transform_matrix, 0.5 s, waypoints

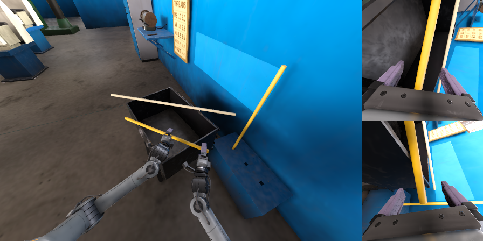R 616 63 299, 96 21 -19, 20 1 98, 94. L 623 293 301, 82 23 -53, 54 1 84, 93. Base. Head 24 47. Camera 233 33 954, 62 28 -73, 41 -91 0
right matrix: -0.210 0.197 0.958 0.616 0.977 0.008 0.213 0.063 0.034 0.980 -0.194 0.299; gripper: 0.094
left matrix: -0.200 0.542 0.816 0.623 0.972 0.006 0.234 0.293 0.122 0.840 -0.528 0.301; gripper: 0.093
base: 0.000 0.000 0.000
head: 0.422 0.819

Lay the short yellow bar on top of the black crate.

right matrix: -0.212 0.196 0.957 0.548 0.977 0.011 0.214 0.046 0.032 0.980 -0.194 0.342
left matrix: -0.193 0.540 0.819 0.565 0.973 0.000 0.229 0.276 0.124 0.842 -0.525 0.367; gripper: 0.094
